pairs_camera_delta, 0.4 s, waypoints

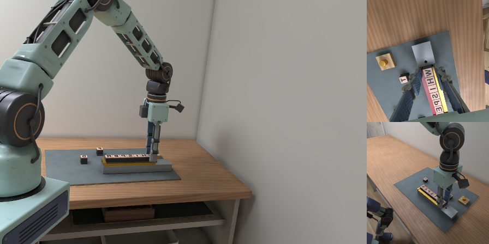R -109 106 1201, -11 96 25, 37 27 -89, 34. Camera 482, 12 -96 -25

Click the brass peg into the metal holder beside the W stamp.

position x=+1 y=-4 z=-1 grip=+1
